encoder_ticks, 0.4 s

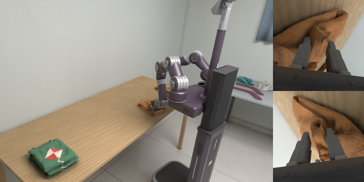R joints -23 46 61 100 1 -81 -76, 381 -57 55, 75 30 -58, -61 0 -79, 33. L joints -23 49 57 102 2 -82 -76, 384 60 53, 75 -29 -59, 62 1 79, 33. Torso joints 769. Base. Camera -664 1316 920, 64 -65 -41, -69 -72 7
1786,2571,2741,3185,2059,1124,1179,33,1787,2603,2693,3213,2068,1118,1185,33,769,0,0,2048

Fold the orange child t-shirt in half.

1794,2558,2735,3195,2053,1134,1176,40,1792,2590,2688,3222,2064,1127,1183,40,769,0,0,2048
